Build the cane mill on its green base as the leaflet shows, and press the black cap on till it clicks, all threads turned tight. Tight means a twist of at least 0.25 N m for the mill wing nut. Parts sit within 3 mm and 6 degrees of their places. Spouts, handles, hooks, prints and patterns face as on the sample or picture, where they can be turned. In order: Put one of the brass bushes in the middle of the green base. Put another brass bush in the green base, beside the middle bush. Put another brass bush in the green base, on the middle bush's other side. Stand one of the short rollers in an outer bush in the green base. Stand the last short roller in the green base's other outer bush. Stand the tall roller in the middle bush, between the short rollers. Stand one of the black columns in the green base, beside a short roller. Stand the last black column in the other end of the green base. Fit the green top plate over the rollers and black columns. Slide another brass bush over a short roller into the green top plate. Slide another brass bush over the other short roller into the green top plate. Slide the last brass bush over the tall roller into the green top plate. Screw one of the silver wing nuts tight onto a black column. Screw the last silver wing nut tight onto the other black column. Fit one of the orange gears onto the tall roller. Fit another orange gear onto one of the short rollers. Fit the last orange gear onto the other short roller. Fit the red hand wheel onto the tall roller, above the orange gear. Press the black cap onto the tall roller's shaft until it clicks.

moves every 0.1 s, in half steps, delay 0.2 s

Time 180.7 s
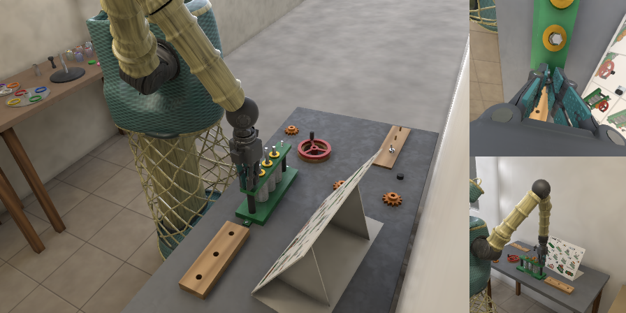C536 R493677463500600501563501422012e439512470

R502496499498604501500e554482559
R502496499498574501500
R500496497498532501500
hold
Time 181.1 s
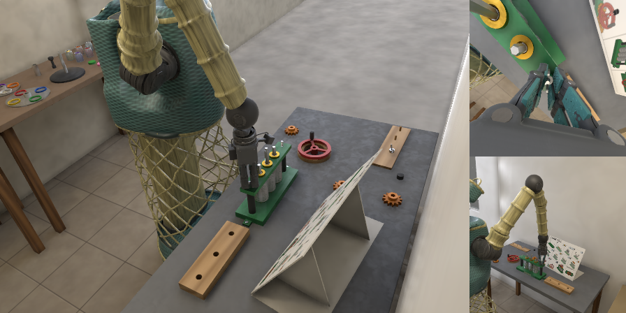C536 R493677463500600501492501400012e449508480

hold
R502496499498498501536
hold
hold
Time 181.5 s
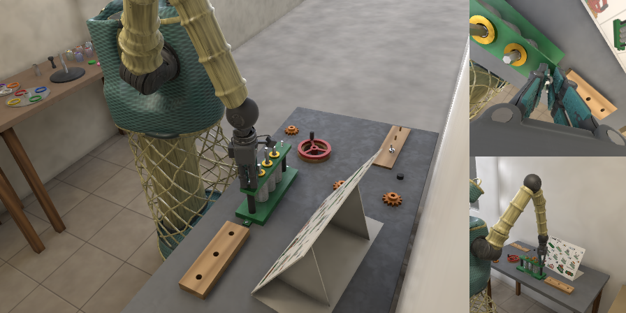C536 R493677463500600501485501401012e450508481

R498498501
hold
hold
R500500500500486500500
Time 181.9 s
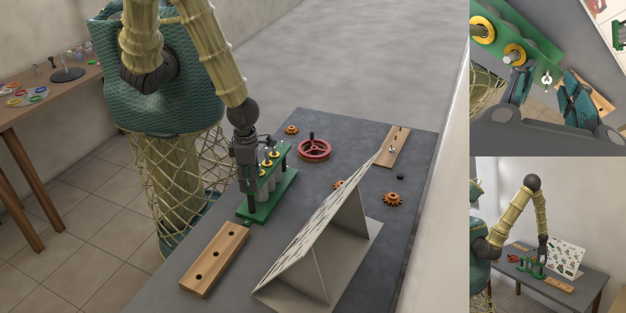C536 R493677463499600500485500401048e450508481

R501500502500448500500
R501500502501412502500e456512453
R500500500501396502500
R499500498500394500500e438524437
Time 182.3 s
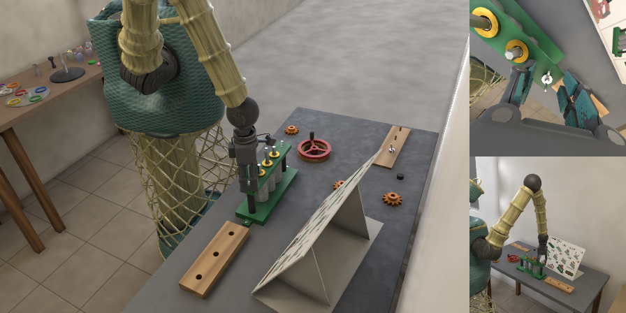C536 R493677463499600500511501401048e446509477

R500500500500394500500
R500500503500394500500e433534434
R501500502500394500500
R500500500500394500500e433546434
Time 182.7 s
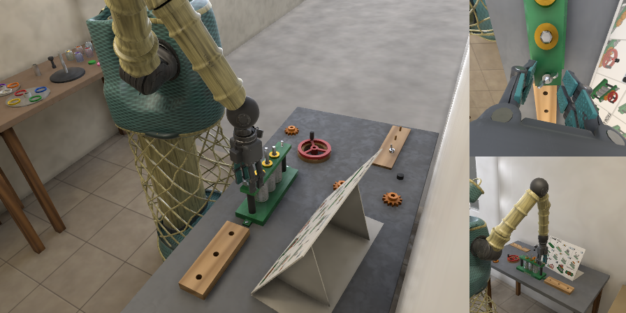C536 R493677462499600500579501439048e432515463

R500500500501396502500
R498500501501396502500e440552440
R501500502500394500500
R501500502500394500500e452550451
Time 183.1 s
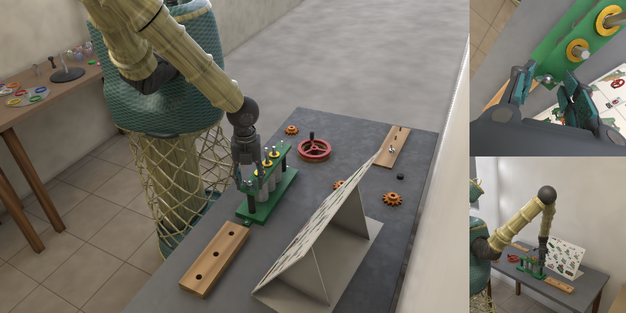C536 R493677462499600501597501523048e419525449

R500500503500394500500
R498500501500394500500e459550459
R500500500500394500500
R501500502501394502500e469546469
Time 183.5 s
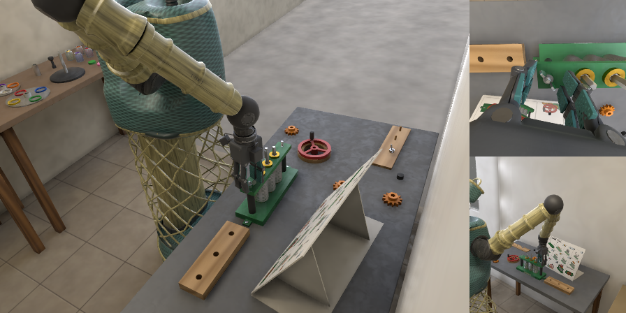C536 R493677463499600500560500580048e409536440

R501500502501394502500
R500500500500394500500e474540475
R500500500500394500500
R500500503500394500500e479536478
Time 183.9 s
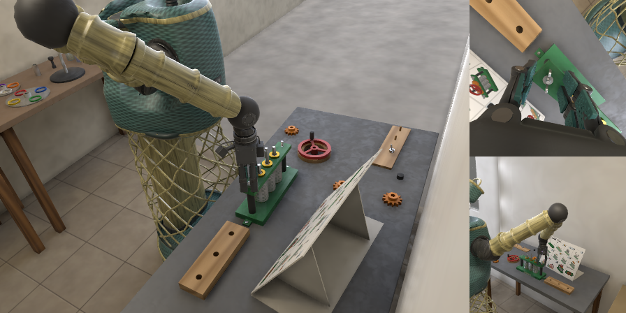C536 R493677462499600501485499599048e403545434

R501500502500394500500
R498500501500394500500e480534482
R501500502500394500500
R501500502500394500500e483530486
